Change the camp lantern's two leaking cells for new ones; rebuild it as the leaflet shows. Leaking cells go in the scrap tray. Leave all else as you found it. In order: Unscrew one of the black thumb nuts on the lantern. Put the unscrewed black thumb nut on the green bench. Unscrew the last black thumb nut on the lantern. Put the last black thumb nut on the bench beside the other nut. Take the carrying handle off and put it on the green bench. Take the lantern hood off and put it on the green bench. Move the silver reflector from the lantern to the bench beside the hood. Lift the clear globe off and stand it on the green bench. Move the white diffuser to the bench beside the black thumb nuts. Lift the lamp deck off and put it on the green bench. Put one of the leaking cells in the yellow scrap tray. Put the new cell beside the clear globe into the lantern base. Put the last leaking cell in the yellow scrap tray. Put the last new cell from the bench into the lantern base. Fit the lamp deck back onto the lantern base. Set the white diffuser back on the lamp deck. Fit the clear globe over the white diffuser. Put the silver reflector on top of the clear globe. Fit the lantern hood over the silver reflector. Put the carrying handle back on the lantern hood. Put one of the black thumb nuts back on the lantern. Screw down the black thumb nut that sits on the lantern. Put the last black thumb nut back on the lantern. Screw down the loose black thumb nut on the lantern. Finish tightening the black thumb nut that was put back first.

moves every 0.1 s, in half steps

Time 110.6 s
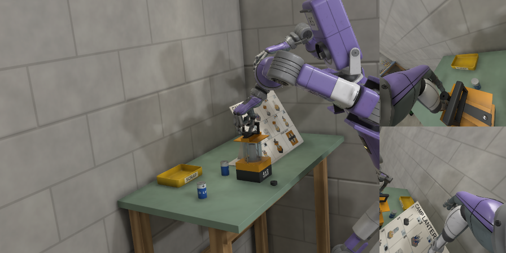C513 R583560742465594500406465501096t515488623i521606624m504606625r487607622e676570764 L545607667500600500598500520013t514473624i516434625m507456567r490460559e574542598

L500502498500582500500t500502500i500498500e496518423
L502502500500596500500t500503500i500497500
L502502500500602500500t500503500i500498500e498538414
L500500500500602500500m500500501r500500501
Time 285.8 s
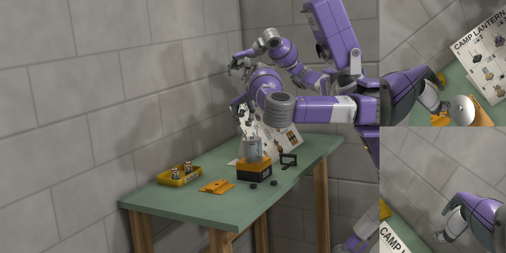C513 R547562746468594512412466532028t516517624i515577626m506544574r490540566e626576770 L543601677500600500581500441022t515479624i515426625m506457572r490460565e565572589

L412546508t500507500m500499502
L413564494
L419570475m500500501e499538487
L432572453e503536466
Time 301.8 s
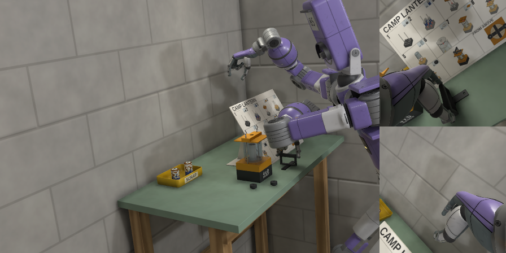C513 R547562746468594512412466532028t516517624i515577626m506544574r490540566e626576770 L590645699500600499582500443053t515500625i515407627m507456574r490460566e570599621

hold
Lt500499500i500495499
Lt500493501i500502501m500500498r500500498
Lt500485500i500511501m500500497r500500497
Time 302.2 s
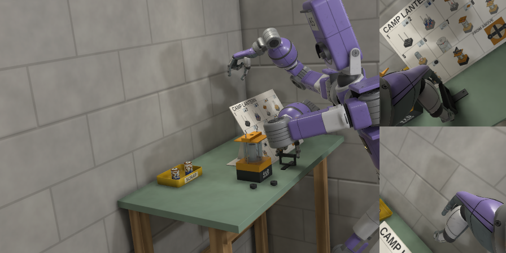C513 R547562746468594512412466532028t516517624i515577626m506544574r490540566e626576770 L590645699500600499582500443049t515496625i515406627m507456573r490460565e570599621

Lt500484500i500513502m500500497r500500497
Lt501485499i500512501m500500497r500500497
Li501514501m500500497r500500497
Lm500500497r500500497
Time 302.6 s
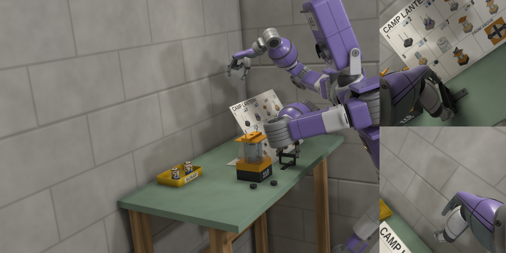C513 R547562746468594512412466532028t516517624i515577626m506544574r490540566e626576770 L590645699500600499582500443047t516494625i516408627m507456569r490460561e570599621

Lt500485500i500512501m500500497r500500497
L500498500t500482499i500514501m500500497r500499497
L500488500t500480499i500516501m500500497
L500472500t501479498i501518500m500500497r500499498
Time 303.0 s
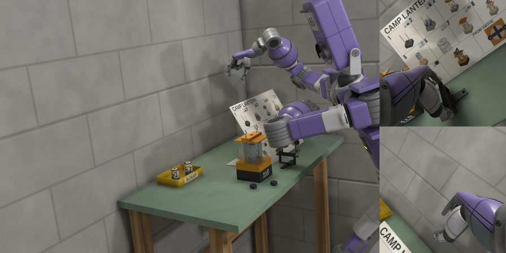C513 R547562746468594512412466532028t516517624i515577626m506544574r490540566e626576770 L590643699500600499582500443047t515494625i515408627m507456565r490459557e570598621

L500448500r500499499
L500426500m500499498e491446506
L500412500r499499499e489404506
L500400500e492376500
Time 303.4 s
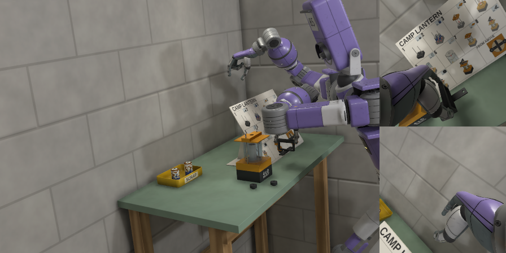C513 R547562746468594512412466532028t516517624i515577626m506544574r490540566e626576770 L590626699500600500582500443046t515493625i515407626m507455563r490457556e568587622

L495396497500502500500e500370490
Re500502500 L488400491e507374475
L473402484e515374458
L458410475e519388441
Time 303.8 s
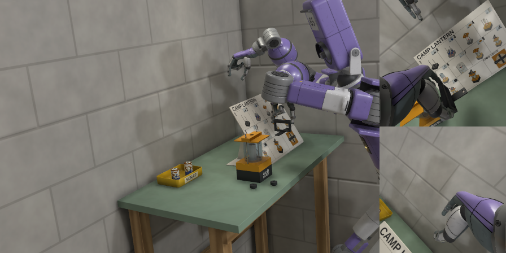C513 R547563746468594512411466532028t516517624i515577626m506544574r490540566e625576770 L586605696499600499582500442046t515493625i515407626m507455563r489457555e570559617

L443420468e516418432
L435432462e505460429
L426448456e496492432
L418460452e494504431
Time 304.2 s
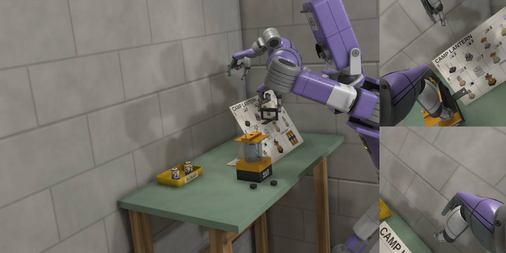C513 R547562746468594512412466532028t516517624i515577626m506544574r490540566e625577770 L571591688500600500581500442046t515493625i515407626m507455563r489457555e571548602

L417470450e496510434
L417480450
L428502456
L446522466500502500500e489538465
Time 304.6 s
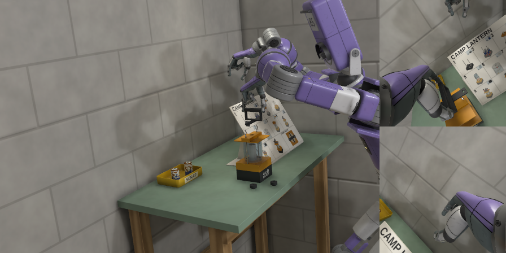C513 R547562746468594512412466532028t516517624i515577626m506544574r490540566e625577770 L554589677500600500581500442046t515493625i515407626m507455563r489457555e570551589

L467532481
L487532493
L496522499
L500508500
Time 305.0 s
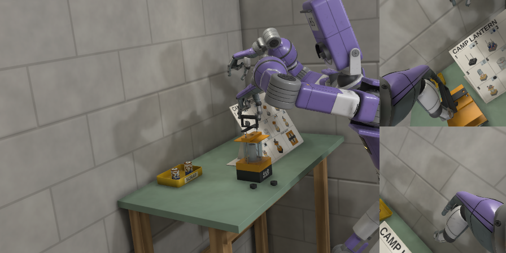C513 R547562746468594512412466532028t516517624i515577626m506544574r490540566e625577770 L551594676500600500581500441046t515493625i515407626m507455563r489457555e569557586

L500502500
hold
hold
hold
L506502499494496501500
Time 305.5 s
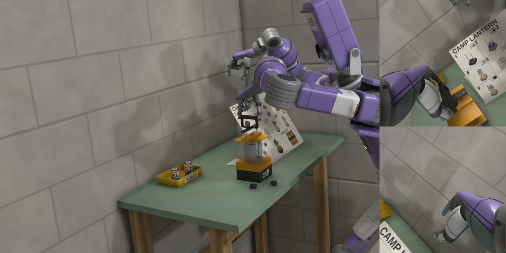C513 R547562746468594512412466532028t516517624i515577626m506544574r490540566e625577770 L551595676500600499581500442046t515493625i515407626m507455563r489457555e569557586

L508506500489494502500
L506512501
L502514500
L500510498
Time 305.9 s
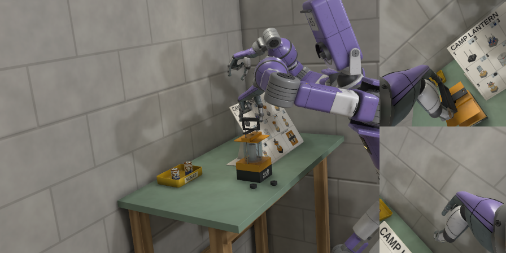C513 R547562746468594512412466532028t516517624i515577626m506544574r490540566e625577770 L552597675499600495582498444046t515493625i515407626m507455563r489457555e569557588

L500504500
hold
Lt502481499i500520501
hold
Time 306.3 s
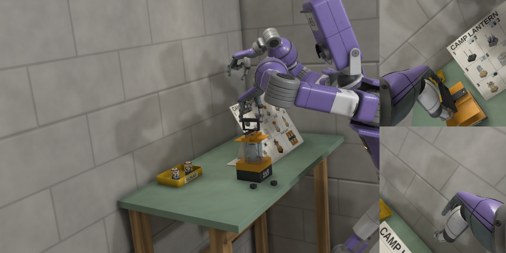C513 R547562746468594512412466532028t516517624i515577626m506544574r490540566e625577770 L552597676499600495582498444046t515493625i515407626m507455563r489457555e568557588

hold
L500504498498498500500
L502506498498498498500
L502508500
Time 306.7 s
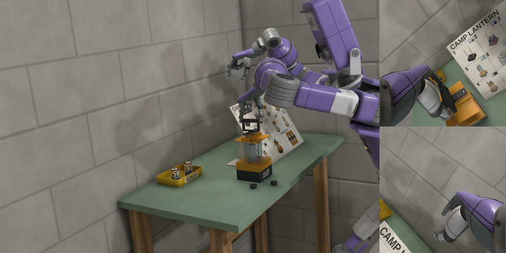C513 R547562746468594512412466532028t516517624i515577626m506544574r490540566e625577770 L553598676500600495583497444046t515492625i515407626m507455563r489457555e568557589

L500510500
L500508498
L499504496
L501502496
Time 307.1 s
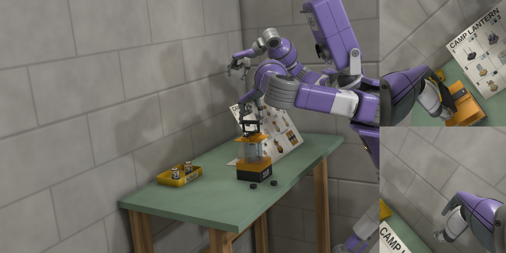C513 R547562746468594512412466532028t516517624i515577626m506544574r490540566e625577770 L552600675500600495583497444046t515492625i515407626m507455563r489457555e568558588

L504502499
L503502503
hold
L498500502
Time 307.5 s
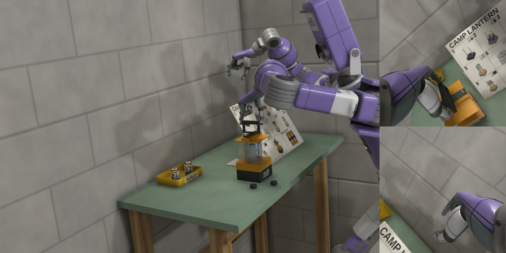C513 R547562746468594512412466532028t516517624i515577626m506544574r490540566e625577770 L553600676500600495583497444046t515492625i515407626m507455563r489457555e568558589

hold
L498500498
hold
L502502498
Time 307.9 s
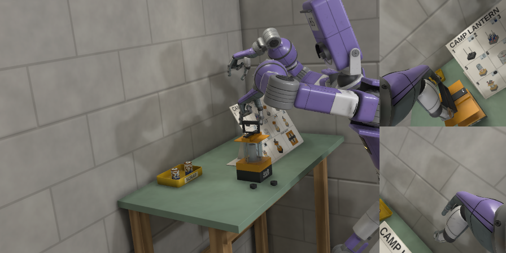C513 R547562746468594512412466532028t516517624i515577626m506544574r490540566e625577770 L552600675500600495583497444046t515492625i515407626m507455563r489457555e568558588

L504502499
L502502500
L502500502
L500502502
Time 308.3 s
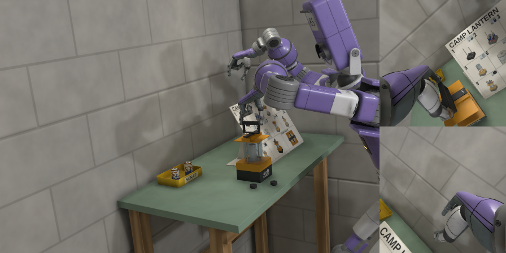C513 R547562746468594512412466532028t516517624i515577626m506544574r490540566e625577770 L553600676500600495583497444046t515492625i515407626m507455563r489457555e568558589

L500502500
L500502498t501481499i502520501
hold
hold
Lt500486499i500515501
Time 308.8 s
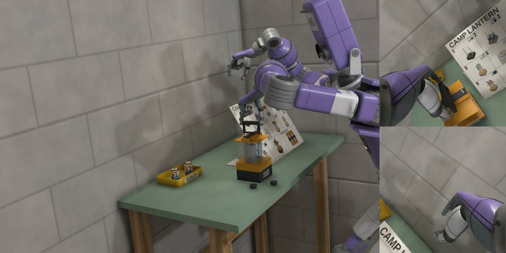C513 R547562746468594512412466532028t516517624i515577626m506544574r490540566e625577770 L553600675500600495583497444046t515492625i516407627m507455563r489457555e568558589

Lt500495500i500505501
Lt500501500i500499500
Li500499500
L498502500t501502500i500499500
Lt500502500i500498500
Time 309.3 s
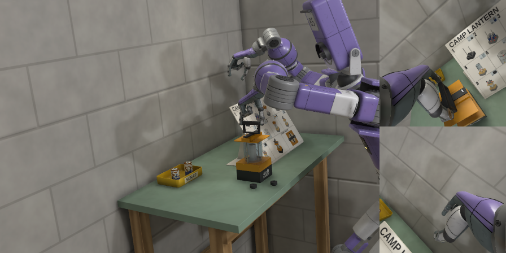C513 R547562746468594512412466532028t516517624i515577626m506544574r490540566e625577770 L553601675500600494583497444050t515495625i516404626m507455563r489457555e568558589

Lt500507500i500495499m500500502r500501502
Lt500512500i500493498m500501506r500501505
Lm500502507r501503506
Li500498499m500501507r501502506
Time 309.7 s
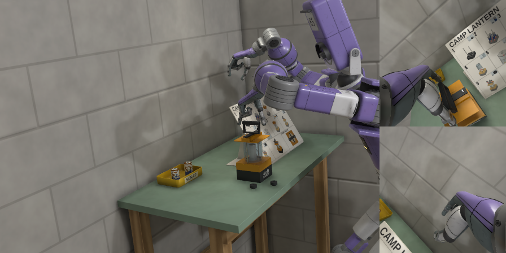C513 R547562746468594512412466532028t516517624i515577626m506544574r490540566e625577770 L553601675500600494583497444064t515506625i515397625m507457568r490459560e568559589

Li500501500m500500505r500501505
Li500502501m500499504
L500496500r500500502
L502482500
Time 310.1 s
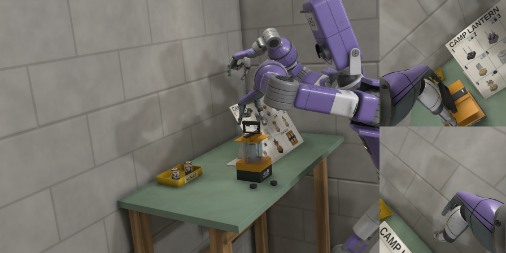C513 R547562746468594512412466532028t516517624i515577626m506544574r490540566e625577770 L553600675500600494583497444065t515507624i515398625m507456574r490460565e568558589

L500468498500498500500
L497466485500494500500
L493474468500490500500t500498500i500502500
L487498444502484500500t500493500i500507500e510494453
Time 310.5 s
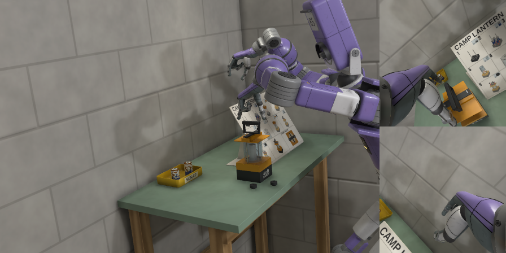C513 R547562746468594512412466532028t516517624i515577626m506544574r490540566e625577770 L552594672500600495585497448063t515507625i515400626m507456574r490460566e569556586

L484520423502480500500t500489500i500511500
L481540416502478500500t500490500i500511500
L481556416502476500500t500490500i500511500
L486570432502476500500t500490500i500511500
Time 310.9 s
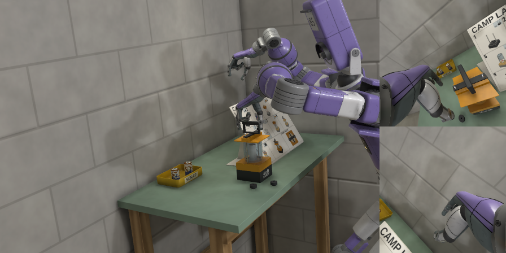C513 R547562746468594512411466532028t516517624i515577626m506544574r490540566e625577770 L548602655500600497593498462044t515494625i516414626m507456574r490460566e572560571

L489582447500476500500t500490500i500511500
L491592463500476500500t500491500i500510500e498542479
L495598476502476500500t500491500i500505500e496546491
Re506496501 L499600487502476500500t500501499i500503499e491552506
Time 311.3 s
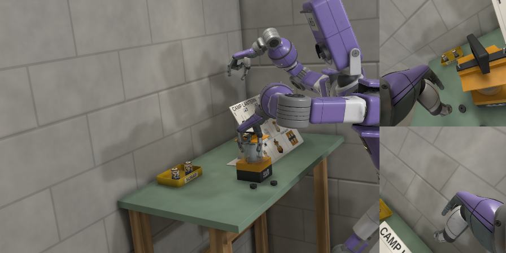C513 R547562746468594512411466532028t516517624i515577626m506544574r490540566e625577770 L546621646501600498598499480025t515482625i516427626m507456574r490460566e572570566

L499598496502478502500t500494498i500511498m500500498r500499499e488554516
L500596500502478502500t500497500i500501500m499500500r500500501e489556524
L500594500502478500500t500493500i500504500r500499500e491558525
L500568500502484502500t500500501i500496501r500500501e494542517
